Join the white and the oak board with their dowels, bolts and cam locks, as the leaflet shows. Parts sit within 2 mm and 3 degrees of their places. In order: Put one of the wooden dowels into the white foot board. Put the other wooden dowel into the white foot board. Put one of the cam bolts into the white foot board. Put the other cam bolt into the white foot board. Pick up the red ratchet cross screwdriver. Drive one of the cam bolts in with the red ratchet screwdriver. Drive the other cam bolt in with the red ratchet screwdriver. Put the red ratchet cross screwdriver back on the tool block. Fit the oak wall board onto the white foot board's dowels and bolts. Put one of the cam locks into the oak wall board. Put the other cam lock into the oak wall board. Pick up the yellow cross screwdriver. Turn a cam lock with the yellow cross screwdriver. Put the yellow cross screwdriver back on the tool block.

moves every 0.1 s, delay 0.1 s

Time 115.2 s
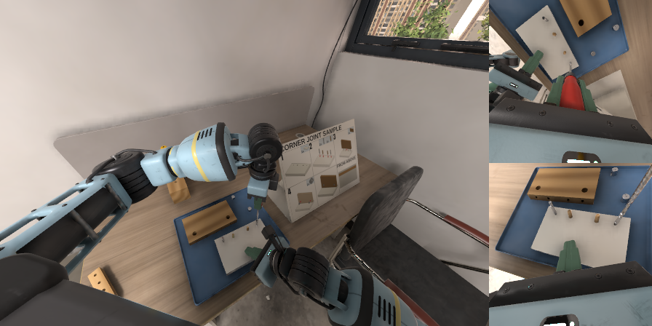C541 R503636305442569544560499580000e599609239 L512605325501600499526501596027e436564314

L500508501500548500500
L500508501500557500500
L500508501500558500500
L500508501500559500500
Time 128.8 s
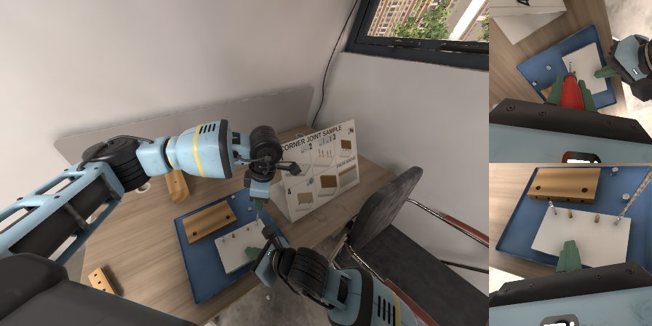C541 R503636305442569544560499580000e599609239 L512606325500600499481499402027e435556316

hold
L500509500500509500500
L500509500500517500500
L500509500500521500500
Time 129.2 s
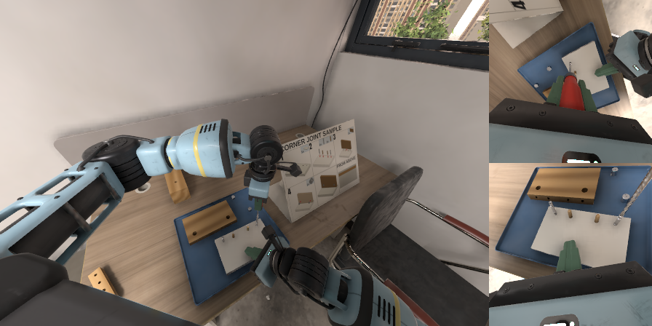C541 R504636305442569544560499580000e599609239 L512606325500600499474499403027e435555316

L500509500500521499500
L500509501499521499500
L500509501499520500500
L500509500500520500500
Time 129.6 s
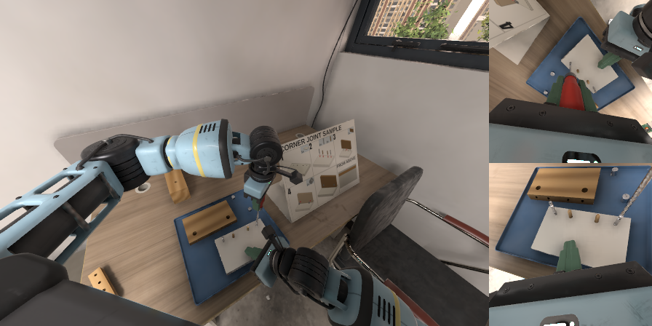C541 R504636305442569544560499580000e599609239 L512607325500600499448499415027e435555316

L500509500500521500500
L500509501499521500500
L500509501499520499500
L500509500500520499500e498499500
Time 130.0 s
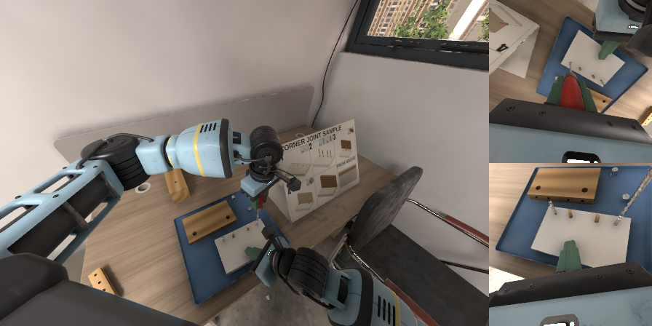C541 R504636305442569544560499580000e599609239 L512607325500600499426499433027e435554316

L500509500500521500500
L500509500500521500500
L500509500499521500500
L500509501499521500500
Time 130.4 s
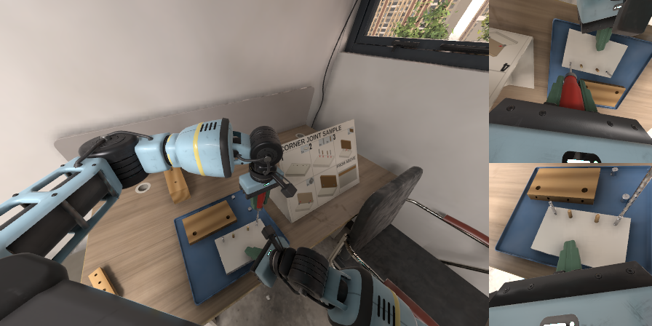C541 R504636305442569544560499580000e599609239 L512607325500600500410500457027e435553316

R500501501500500500500 L500501501500495500500
L500501501
hold
hold
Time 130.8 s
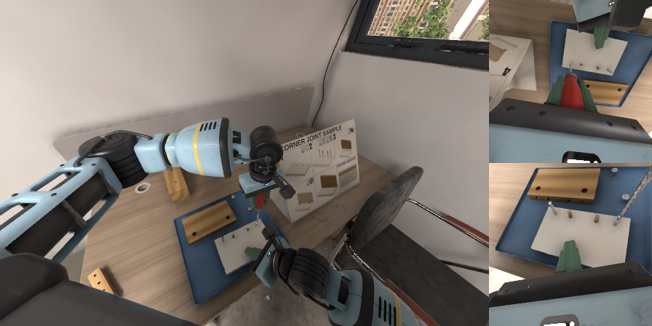C541 R503636304442568544560499580000e599609238 L512606325500600499409499459027e435553316

hold
L500489500
L499478500500497500500
L497477498501486500500
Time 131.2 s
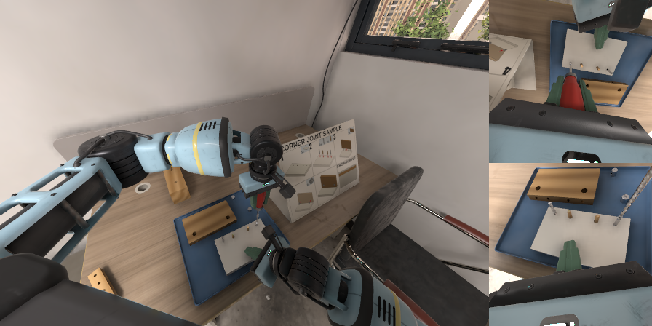C541 R503636304442569544560499580000e599609238 L512605325500600499409500459027e435552316

R500501500 L493485496500474500500
L490492495500462500500
L487497494500453500500
L486498493500450499500
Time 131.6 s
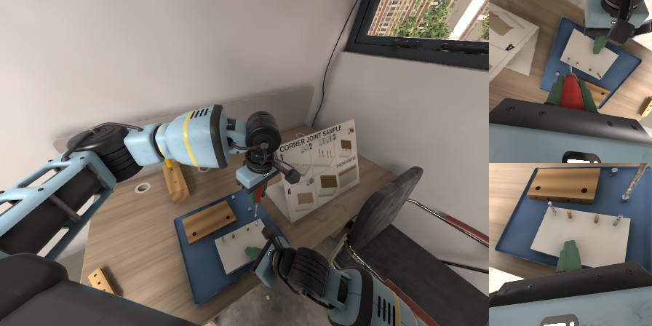C541 R503636305442569544560499580000e599609238 L509597324500600500430500429027e432549316

L487498493500450499500
L487498493500449499500
L486498493500449499500
L486498493500449499500e486498498
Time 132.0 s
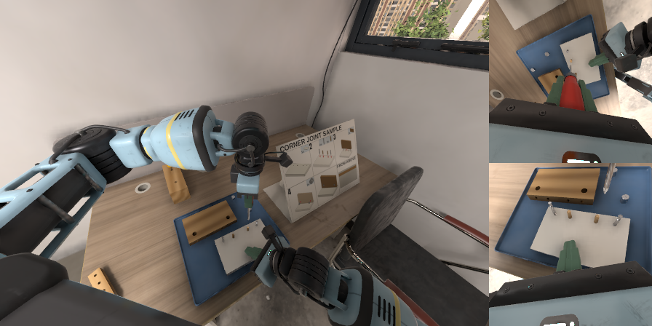C541 R503636305442569544560499580000e599609238 L503596320501600500499500400027e426550315

L487499493500449500500
L487498493499450500500
L487498493499450499500
L486498493499449499500
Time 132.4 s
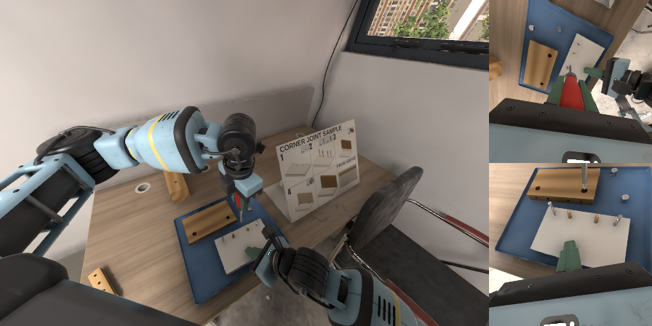C541 R503636305442569544560499580000e599609238 L497595317501600501569500428027e420550314

L487498493499449499500
L487498493499449500500e487498497
L487498493499449500500e488497497
L486498493499449500500e487499496
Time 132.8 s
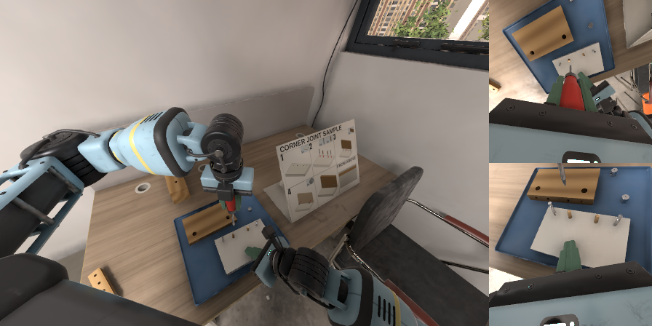C541 R503636304442569544560499580000e599609238 L491594314501600500600499497027e414550313

L486499493499450500500e487500496
L488499494499454500500e488500496
L489501494499459500500e489501496
L493508496499474500500
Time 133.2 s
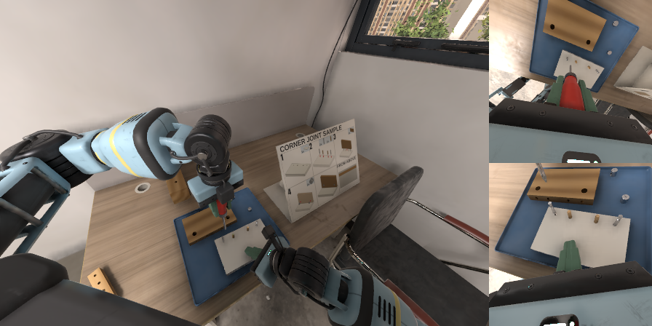C541 R503636304442569544560499580000e599609238 L485594311501600499575500566027e408550311

L497516498499488500500
L500512500500496500500
hold
hold
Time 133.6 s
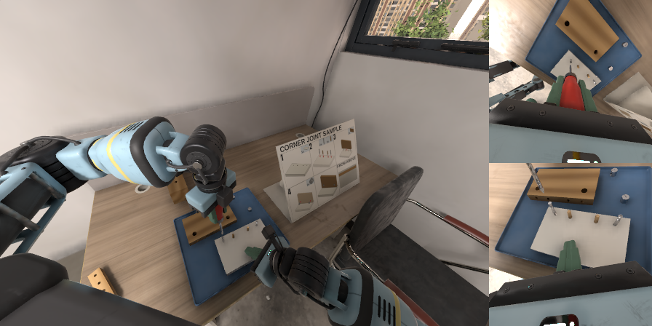C541 R503636304442569544560499580000e599609238 L483598310501600499556500583027e406552310

L500499500500500500500
hold
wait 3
R500504500 L500504500500494500500
R500507500 L500508500501488501500
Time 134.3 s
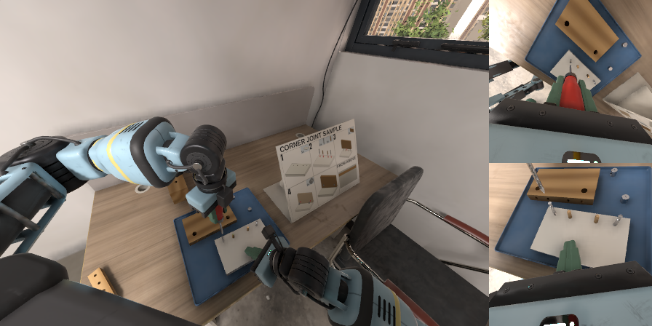C541 R503636304442569544560499580000e599609238 L484598310501600499556500583027e406552310

L499509500501486501500
R501508499 L500507500501488500500
L500505500500493500500
hold
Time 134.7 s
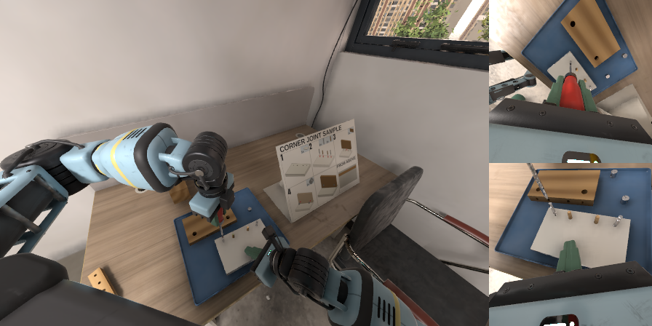C541 R503636305442568545560499580000e599610238 L483602310500600500540499592027e406554310

hold
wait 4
L500502501
L500504502
L500506502
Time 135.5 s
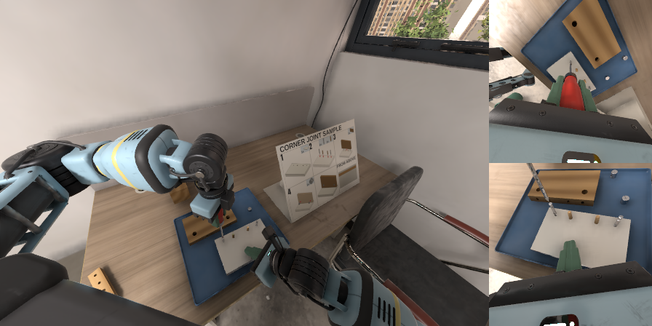C541 R503636305441567545560499580000e599610238 L483602310500600500538500592027e406555310

L500506501
hold
hold
hold
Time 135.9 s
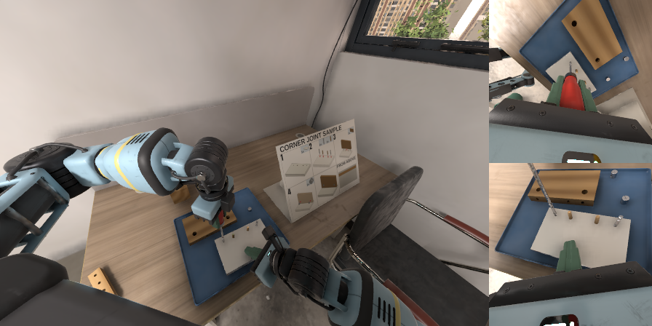C541 R503636305441567545560499580000e599610238 L483604310500600500538500592027e406556310

hold
hold
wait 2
L500504501
L500506501500504500500
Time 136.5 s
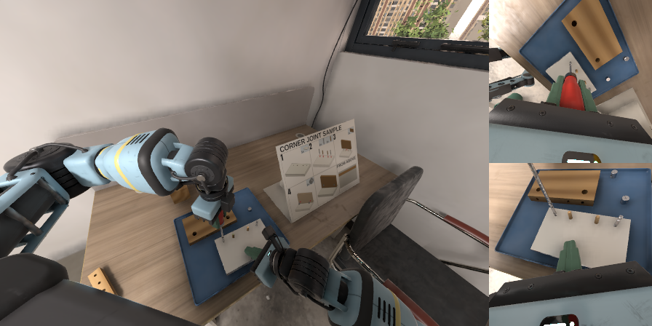C541 R503636305441567545560499580000e599610238 L483604310500600500538500592027e406556310

L500507500500524501500
R501508500 L500507500500546501500e500498500
L500507501499555501500e500497500
L499507501499557501500e500498500
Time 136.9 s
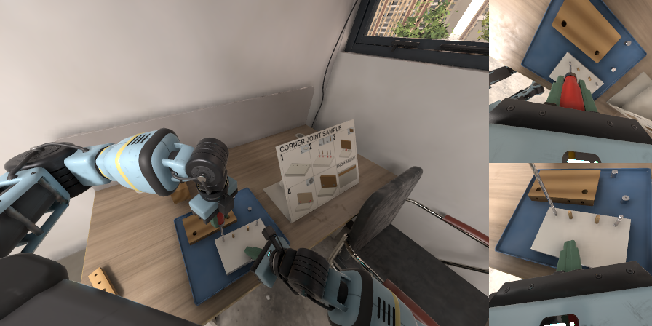C541 R503636305442567545560499580000e599610238 L484605310500600501568499573027e406555310

L499507500499558501500e500499500
L499508500499559501500e500499500
L500508501499559501500
L500508501499559501500
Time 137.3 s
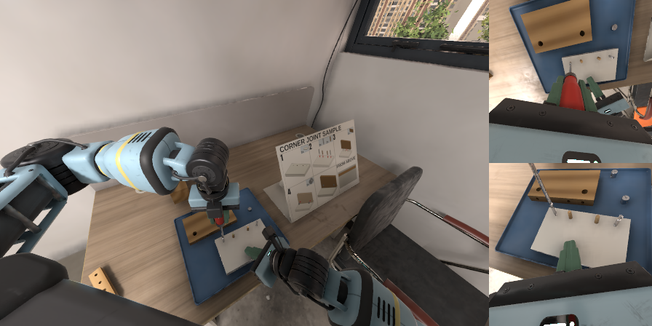C541 R503636305441567545560499580000e599610238 L484605310499600500600501496027e406553311

L499508501500558501500
L499508500500558501500
L499508501499558501500e500497500
L500508501499559502500
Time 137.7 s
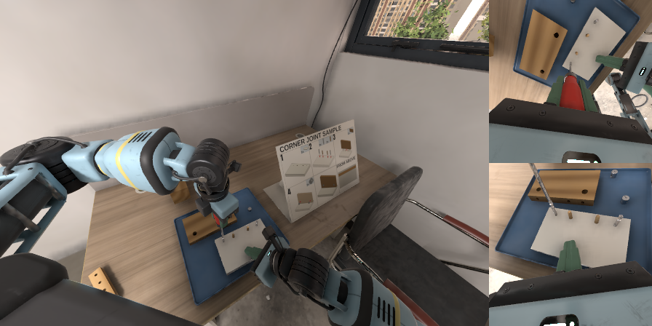C541 R503636305441567545560499580000e599610238 L484605310499600501561501421027e407553311

L500508501499559501500
L499508501499559501500
L499508501499558501500
L500508501500559501500e499498500
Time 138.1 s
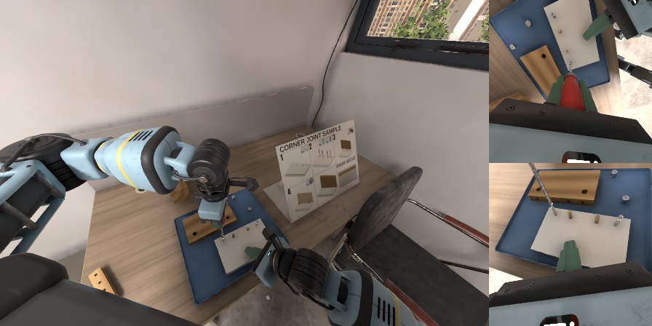C541 R503636305441567545560499580000e599610238 L484605310499600501479501402027e407551311

L500508501500558501500e499497500
L499508501499559501500e498500499
L499508501499558501500e498500499
L500508501499558501500e498500500
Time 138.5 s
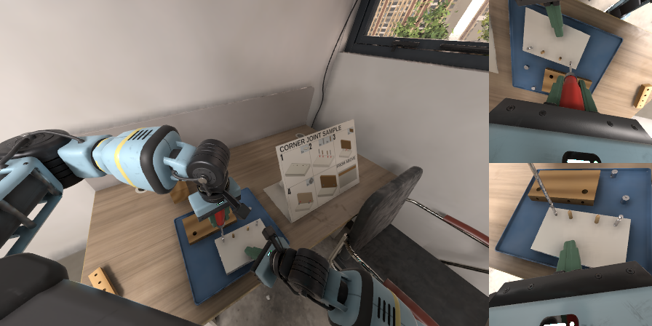C541 R503636305442567545560499580000e599610238 L484605310499600502411500454027e407549311

L500508501500558501500e499501500
L500508501500559501500e497502499
L500508501499559501500e497501499
L500508502499559501500e499500500
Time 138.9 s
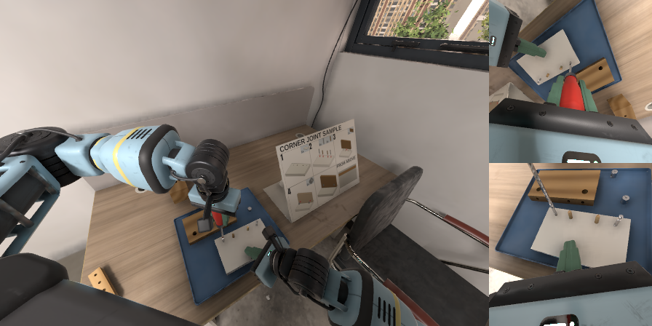C541 R503636305442567545560499580000e599610238 L484605310499600502407499538027e406548311

L500508501499558501500e499500500
L500508501500554500500
L500508501500535500500
L500507501500513500500
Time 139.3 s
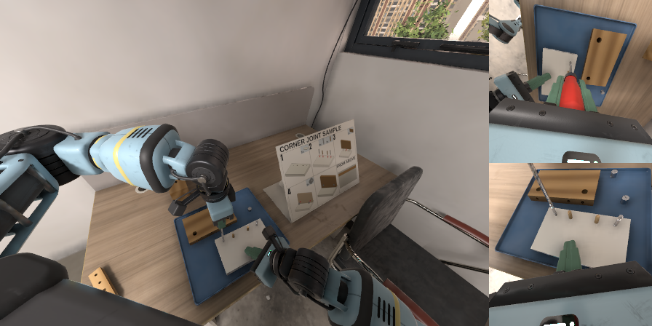C541 R503636305442567545560499580000e599610238 L484605310500600501467499594027e406547311

hold
hold
L500507501500477499500
L500507501500452499500
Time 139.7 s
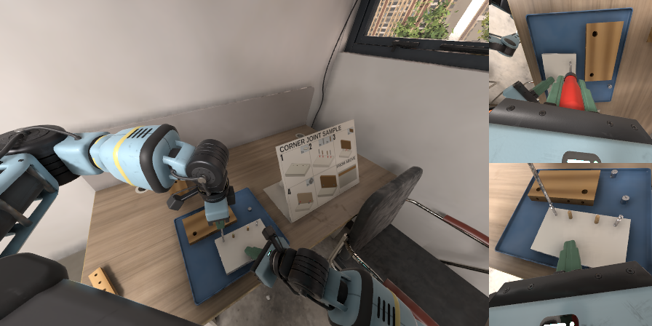C541 R503636305442567545560499580000e599610238 L484605310500600501477499597027e406547311

L500507501500443499500e499505500
L500507501501443498500e500503500
L500507501501443498500e498506499
L500507501500442498500e499507499
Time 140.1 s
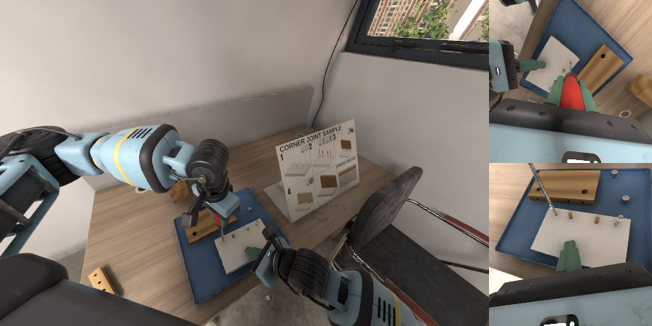C541 R503636305441567545560499580000e599610238 L483605310499600502415499553027e406547311

L500507501500442499500e500506500
L500507501500442499500e500506500
L500507501501442498500e499506499
L500507501501442498500e499506499
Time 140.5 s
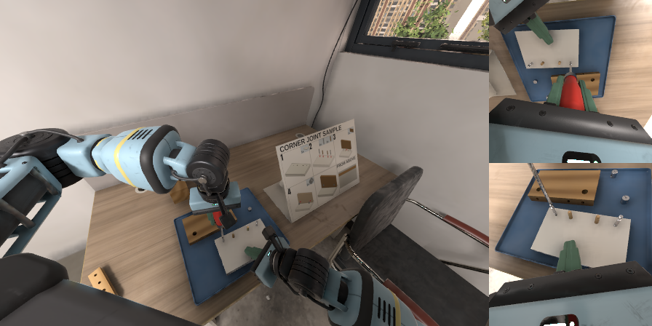C541 R503636305441567545560499580000e599610238 L483605310499600501405499469027e407548311

L500507501500442498500e499507499
L500507501500442499500e500507500
L500507501501442499500e500506500
L500507501501442498500e499507499
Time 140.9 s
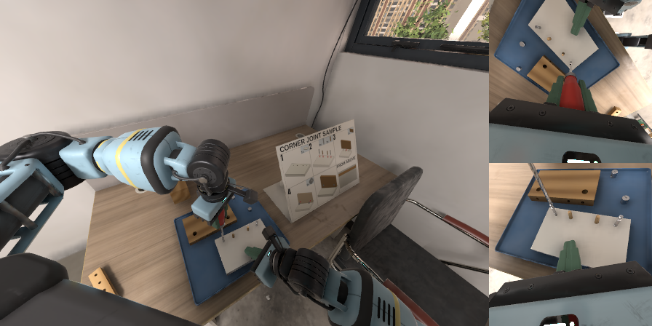C541 R503636305441567545560499580000e599610238 L484605310498600501462500407027e407550311

L500507501501442498500e498507499
L500508501500442498500e500506499
L500508501500442498500e499508498
L500508501501442499500e498510498
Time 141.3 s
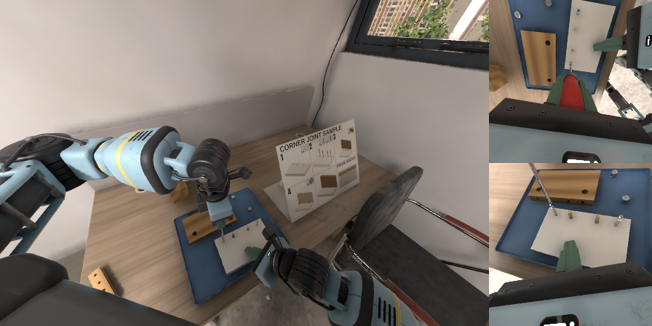C541 R503636305441567545560499580000e599610238 L484605310498600501546501411027e407551311

L500508501501442499500e499508499
L499508501500441499500e498507499
L499508502500442498500e497507498
L499508501500442499500
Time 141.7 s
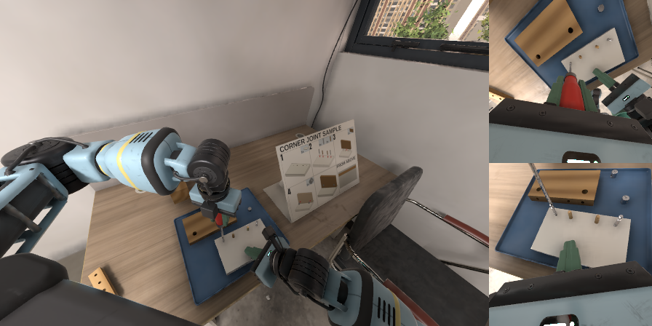C541 R503636305441567545560499580000e599610238 L484605310499600500598501479027e407553311

L500508501501442499500
L500508501501442499500
L499508501500442499500e500505499
L499508501500446499500
